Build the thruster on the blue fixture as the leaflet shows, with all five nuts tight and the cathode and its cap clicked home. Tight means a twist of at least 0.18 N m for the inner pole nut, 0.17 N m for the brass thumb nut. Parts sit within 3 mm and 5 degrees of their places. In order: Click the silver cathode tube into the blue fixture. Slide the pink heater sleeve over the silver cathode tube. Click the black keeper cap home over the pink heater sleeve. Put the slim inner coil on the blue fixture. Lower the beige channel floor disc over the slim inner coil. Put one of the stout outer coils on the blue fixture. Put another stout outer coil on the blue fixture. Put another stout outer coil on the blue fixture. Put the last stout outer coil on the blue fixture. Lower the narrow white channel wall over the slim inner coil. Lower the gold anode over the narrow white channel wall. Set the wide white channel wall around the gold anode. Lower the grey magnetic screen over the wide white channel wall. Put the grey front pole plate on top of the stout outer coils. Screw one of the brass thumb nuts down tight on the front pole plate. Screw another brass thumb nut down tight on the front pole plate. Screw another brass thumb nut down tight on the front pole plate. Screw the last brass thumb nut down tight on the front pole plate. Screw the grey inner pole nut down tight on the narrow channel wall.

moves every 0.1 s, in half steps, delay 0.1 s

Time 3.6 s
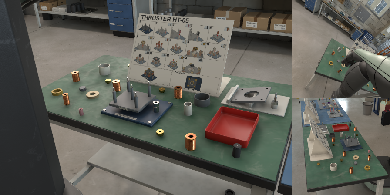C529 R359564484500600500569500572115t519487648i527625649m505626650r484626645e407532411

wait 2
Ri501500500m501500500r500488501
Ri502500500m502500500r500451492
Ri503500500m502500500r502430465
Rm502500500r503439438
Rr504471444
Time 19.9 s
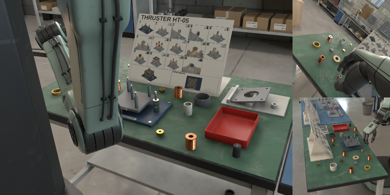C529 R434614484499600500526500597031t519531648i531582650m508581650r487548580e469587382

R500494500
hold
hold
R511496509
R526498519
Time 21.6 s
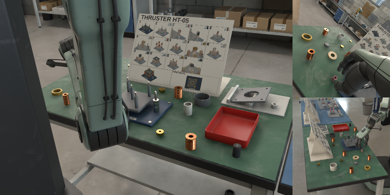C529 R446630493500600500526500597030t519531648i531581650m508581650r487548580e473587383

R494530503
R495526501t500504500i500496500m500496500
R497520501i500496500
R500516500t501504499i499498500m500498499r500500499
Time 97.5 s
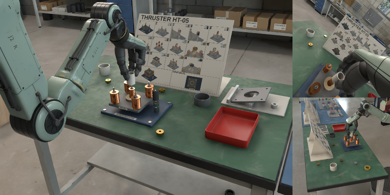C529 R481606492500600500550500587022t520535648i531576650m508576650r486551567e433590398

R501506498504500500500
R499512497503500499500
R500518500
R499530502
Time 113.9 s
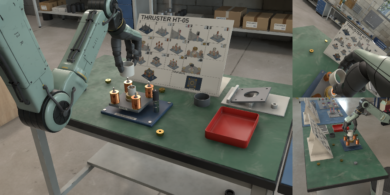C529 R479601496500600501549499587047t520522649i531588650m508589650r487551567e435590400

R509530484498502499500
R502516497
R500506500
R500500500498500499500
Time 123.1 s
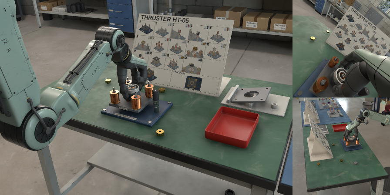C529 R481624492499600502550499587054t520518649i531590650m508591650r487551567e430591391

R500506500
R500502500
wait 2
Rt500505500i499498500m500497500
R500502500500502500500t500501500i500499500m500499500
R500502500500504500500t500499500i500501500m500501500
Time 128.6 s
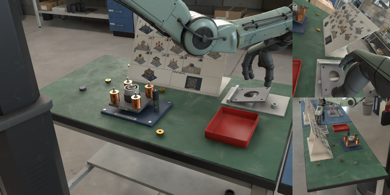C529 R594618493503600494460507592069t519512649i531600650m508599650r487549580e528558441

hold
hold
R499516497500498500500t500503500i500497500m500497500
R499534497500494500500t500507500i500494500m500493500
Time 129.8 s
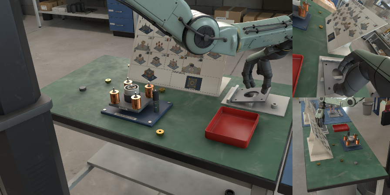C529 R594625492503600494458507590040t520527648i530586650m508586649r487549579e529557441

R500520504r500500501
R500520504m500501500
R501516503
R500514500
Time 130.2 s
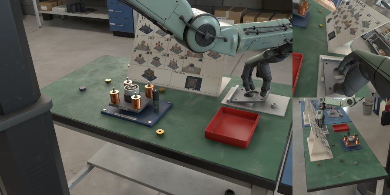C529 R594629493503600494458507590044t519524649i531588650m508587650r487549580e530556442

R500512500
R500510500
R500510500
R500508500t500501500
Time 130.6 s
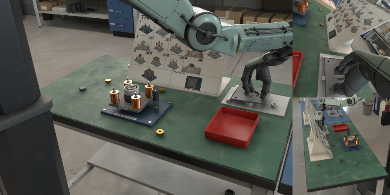C529 R594631493503600494458507590044t519524649i531588650m508587650r487549580e531555442

R499506502
R496506502
R494504503
R487502506
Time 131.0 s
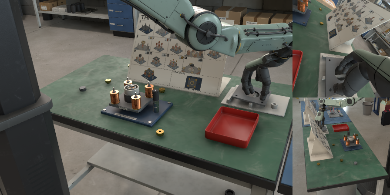C529 R593632493503600494458507590045t519523649i531587650m508587649r487549580e530556442

R480502511t501503499
R476502514
R474502513t502504499i500502500
R478502510
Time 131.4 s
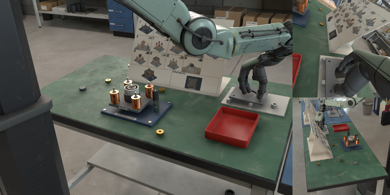C529 R590632496504600494458507590043t519525648i531586650m508587649r487549580e526560443

R482502511t501500500
R490498506i500503500
R496492500
R501478498t499499500
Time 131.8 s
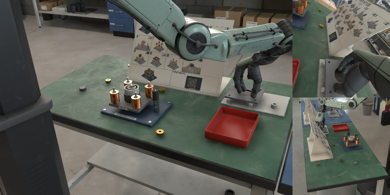C529 R587631497503600494458507590042t520526648i530587650m508587649r487549580e524562443

R504470498
R504480498i500499500
hold
R502498501
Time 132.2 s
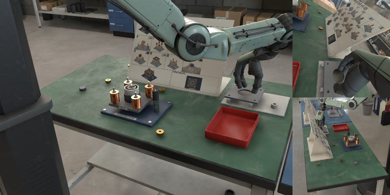C529 R587627497503600494458507590044t519525648i530588650m508587649r487549580e524562443

hold
hold
hold
R496490500499520502500
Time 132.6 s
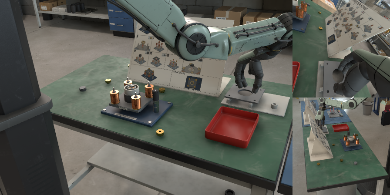C529 R588627497503600494458507590043t519525648i530588650m508587649r487549580e524562443

R494482499499542502500
R491484495497556501500
R488490493497562501500
R487494495497562501500
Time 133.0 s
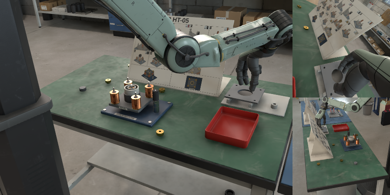C529 R585623496498600492502508600043t519525648i530588650m508587649r487549580e513572438

R489496496496562500500
R489498496496562500500
R487504495496560500500
R489514496496542500500
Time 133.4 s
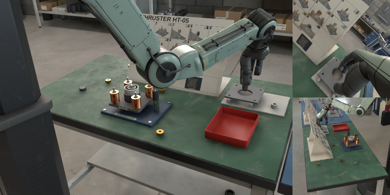C529 R583623495494599490542511590043t519525648i530588650m508587649r487549580e501579436

R495524497498522499500
R498518499498510499500
R498508499
hold
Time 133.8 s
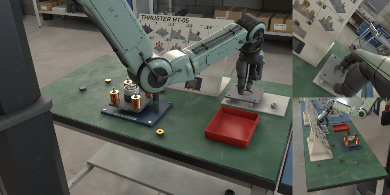C529 R582626494493599489552513585043t519525648i530588650m508587649r487549580e498581435

hold
R500508500
R499518497
R499526495
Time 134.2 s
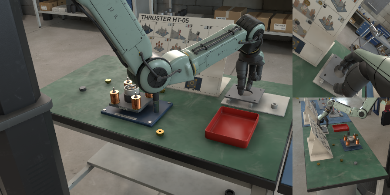C529 R582628494494599489551513585043t519525648i530588650m508587649r487549580e498581435

R497528494
R495524493
R494520490
R495518493
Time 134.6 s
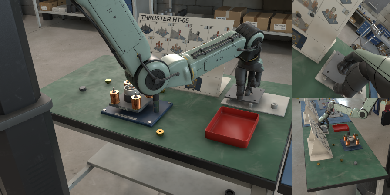C529 R581634492494599489551513585043t519525648i530588650m508587649r487549580e496582434

R498514496
R498508499
R500502500
hold
hold
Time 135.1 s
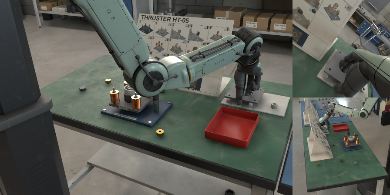C529 R581636492494599489551512585043t519525648i530587650m508587649r487549580e496582433

R500502500503500499500t500502500i500497500m500497500
R500504500t500504500i500496500m500496500
Ri500496500m500496500
R500502500497500501500i500496500m500496500
R500502500495500501500t500502500i500496500m500496500
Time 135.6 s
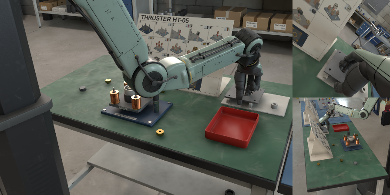C529 R581636492494599491551511585036t520528648i530584650m508583649r487549580e495582433

Rt500502500i500496500m500496500
R500502500496500502500t500503500i500496500m500501500
R500502500495500504500t500503501i500501500m500501500
R500500500489500507500t500498500i500501500m500499500
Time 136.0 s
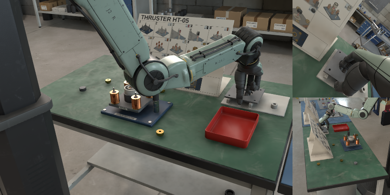C529 R581636492493599488551514585032t520530648i530581650m508582650r487549580e497581434

R499498502482500511500t500506499i500497499m500495499r500500499
R501500503480500511500t501514496i499491498m499491497r500500496
R502500501480500511500t502520495i499489498m499489496
R500498500487500506500r500500496
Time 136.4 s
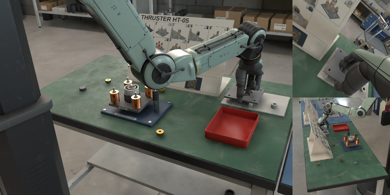C529 R581635492485596476550528582027t520532648i530579649m508579649r487549577e503577440

Rt501518495i500492498m500491497r500500497
Ri499490498r500500497
Rr500501497
R500498500499498502500t501513497i499492499m499493498r500501497
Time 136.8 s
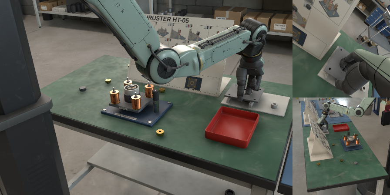C529 R581635492483595472549533581022t520536647i530578649m509577649r487549573e504577440

R502496501493498505500t501509498i500494499m499495499r500501497
R501494503484500507500t501505499i500496499m499497499r500501497
R501494503481500510500t500504499i500497499m500498499r500501497
R502492504481500512500t500502500i500498500m500499500r500501498
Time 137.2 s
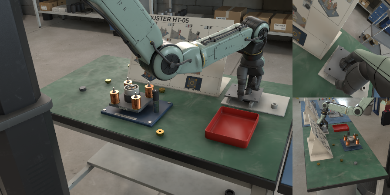C529 R581635492479591464547541578022t520535648i530578650m508576649r486550569e509573445

R502492504481500512500t500501500r500501499
R501494503481500510500t500499500i500498499m500501500r500500501
R501498503480500511500i500497499m500499499r500500502
R499502502479500513500i500497499r500499503
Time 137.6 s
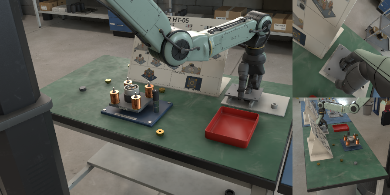C529 R581632492472583451543556571025t519535648i531581650m508578651r486551569e516565451

R500506500t500498500m500498498r500499503
Rr500499503
R498510496493502508500t500499501
Rm499499498r500500502
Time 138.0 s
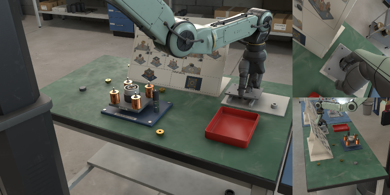C529 R581631492471581449542559569027t519534648i531582651m509579651r487550572e517563453

hold
Ri499496499
Rt501505498i499493498m499495497r500499501
R498510499491500508500t502514496i499489497m499491496r500500499
Rt502522493i498484496m499487494r500501497
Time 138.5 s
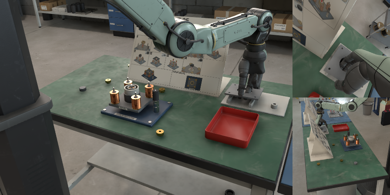C529 R581631492470580448542559569025t520536648i531582650m509579651r487549574e517563453

R499512497491502508500r500501497
R499510497491502508500t501512496r500501497
R498510496490502510500t501512497i499484496m499487494r500501497
R499508497r500501497
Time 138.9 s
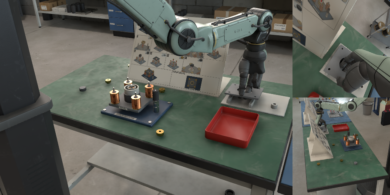C529 R581631492470579447541561568012t520547645i530580650m509576651r486551570e518562454

R499504497
R498498496
R496490495r500500499
R498482496
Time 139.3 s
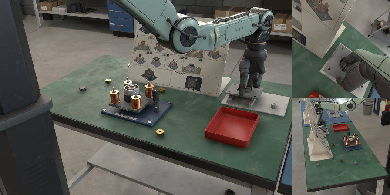C529 R581630492468578445540563567011t521547645i531579651m509576651r486551568e519561455

R500474500
R502476501
R500486500
R499492502
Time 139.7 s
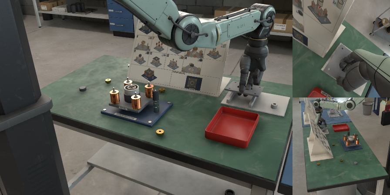C529 R581627491466576444539565565011t521547645i531579651m509576651r486551567e520560455

hold
hold
hold
R500476500
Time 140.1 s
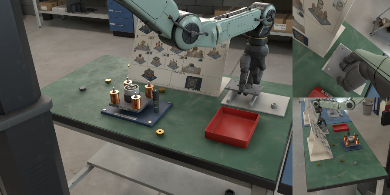C529 R581626492466575444539566565011t521547645i531579651m509576651r486551567e520559456

R500458500
R500466500
hold
R500498500
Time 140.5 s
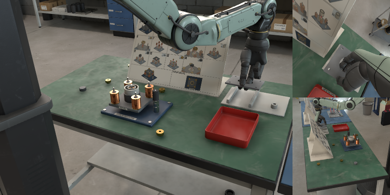C529 R581621492466576444539565565011t521547645i531579651m509576652r486551567e520560455

hold
R502496501501500498500
R500496500
R498494499
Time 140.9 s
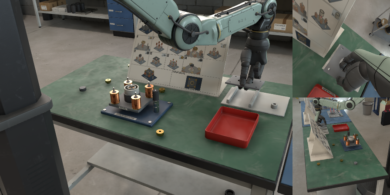C529 R581621492466575444539566565011t521547645i531579651m509576652r486551567e520559456

R500482500t502512495e500486500
R500466500e500468500
R501452503e500456500
R497446501e500456500
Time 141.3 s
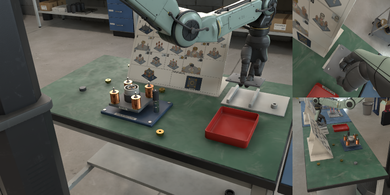C529 R581616492466575444539566565011t521547645i531579651m509576651r486551567e520553456

R498442499e500456500
R500448500e500458500
R500456500e500458500
R500456500e500458500
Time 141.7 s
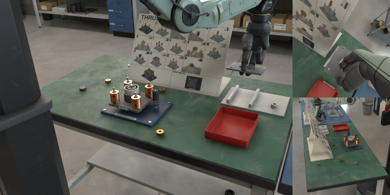C529 R581604492466575444539566565011t521547645i531579651m509576651r486551567e520544456

R500454500e500458500
R500456500e500458500
R500464500e500458500
R500480500e498474499
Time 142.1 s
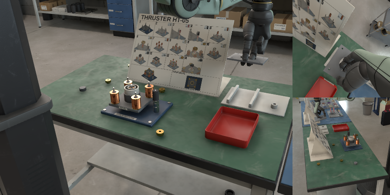C529 R581595492466575444539566565011t521547645i531579651m509576651r486551567e520534456

hold
hold
hold
hold
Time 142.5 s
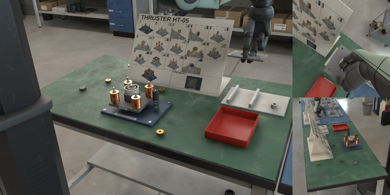C529 R581595492466575444539566565011t521547645i531579651m509576651r486551567e520533456

hold
B497500500
B488500500
B476500500
B466500500
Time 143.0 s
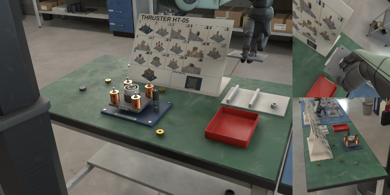C529 R579595490466575443539566564011t521547645i531579651m509576651r486551567e516533452

B457500500
B450500500
B446500500
B445500500
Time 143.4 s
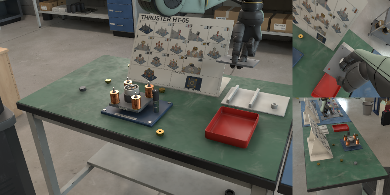C529 R564594475466575444539566565011t521547645i531579651m509576651r486551567e501533437

B446500500
B449500500
B456500500
R501496503 B465500500
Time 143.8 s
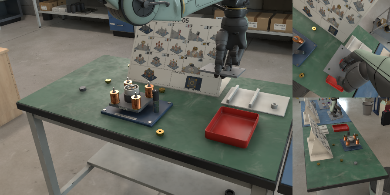C529 R548594458466576444539566565011t521547645i531579651m509576651r486551567e486533421

B475500500
B486500500
hold
hold
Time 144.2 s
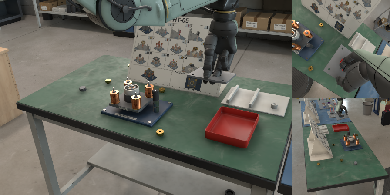C529 R541594452466576444539565565011t521547645i531579651m509576651r486551567e480533416

hold
hold
hold
R470498513
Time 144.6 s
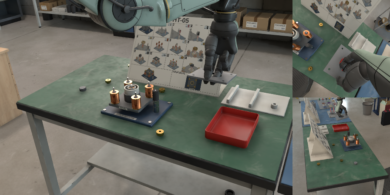C529 R541594452466575444539566565011t521547645i531579651m509576651r486551567e481533416

R440502528500500500500
R421504537
R414504541498500499500
R412506541497500501500
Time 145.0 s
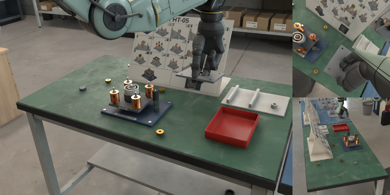C529 R528595459466575443539566564011t521547645i531579651m509576651r486551567e470540417

R413504540497502501500
R414504541497502501500
R414506541
R413506540499500502500
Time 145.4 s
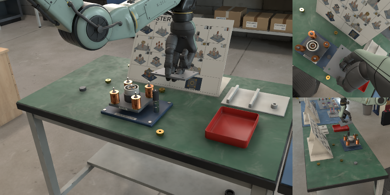C529 R509597468466573441539568562011t521547645i531579651m509576651r486551567e460545420

R413506540499502502500
R413506542499502502500
R414508541497500501500
R419514537
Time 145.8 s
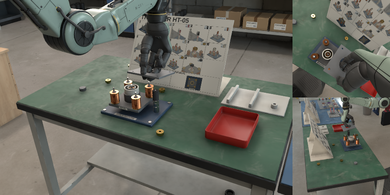C529 R490599477465572440539570560011t521547645i531579651m509576651r486551567e451548423

R430522534
R455528522502502501500
R479532509
R495520501
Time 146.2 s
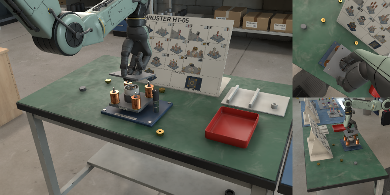C529 R477605483465571439539571559011t521547645i531579651m509576651r486551567e446549424

hold
hold
hold
hold
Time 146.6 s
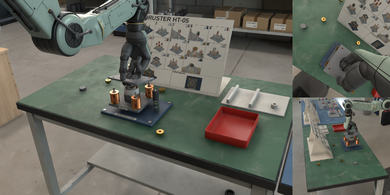C529 R476607483464571439539571559011t521547645i531579651m509576651r486551567e446549424

R500498500
R500500500503500499500
R496504500507500500500
R496506500508500498500
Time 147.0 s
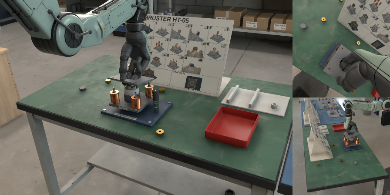C529 R476607483464571440539570560011t521547645i531579651m509576651r486551567e445549423

R498506499
R500504500
R500506500
R500506500
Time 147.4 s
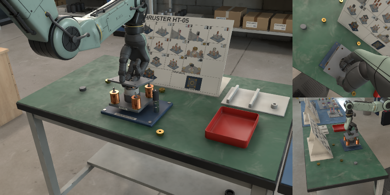C529 R476609483465573441539568562011t521547645i531579651m509576651r486551567e445550422

R500506500
R498508499
R498506499
R500504500
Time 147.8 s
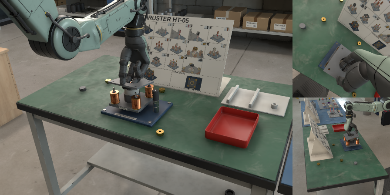C529 R476611483465573441539568562011t521547645i531579651m509576651r486551567e445550422

hold
hold
R498502499505500499500t502509497i498488497m499490495
R499502502510498494500t501503499i499496499m500496498
